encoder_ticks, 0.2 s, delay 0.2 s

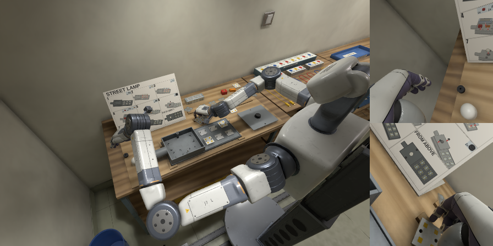R joints 87 13 -107 95 -148 68 -92, 599 48 31, 23 -4 -97, 95 22 21, 31, tips 15 15 124, 15 78 125, 6 44 74, -10 41 66, -22 39 60. L joints 52 74 -31 100 55 -89 47, 543 512 202, 0 0 -100, -83 -55 0, 96, tips 15 12 123, 21 -106 124, 4 -106 125, -13 -107 122, -28 -104 102. Torso joints 640. Base. Camera -17 581 854, 57 -39 -72, -59 -80 -4
3035,2197,834,3134,369,2826,999,31,15,15,124,15,78,125,6,44,74,-10,41,66,-22,39,60,2640,2887,1700,3189,2669,1031,2587,96,15,12,123,21,-106,124,4,-106,125,-13,-107,122,-28,-104,102,640,0,0,2048

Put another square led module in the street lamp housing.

3035,2197,834,3136,369,2828,999,24,15,20,124,15,73,125,6,44,75,-10,41,66,-21,39,60,2640,2887,1700,3189,2669,1031,2587,96,15,12,123,21,-106,124,4,-106,125,-13,-107,122,-28,-104,102,640,0,0,2048
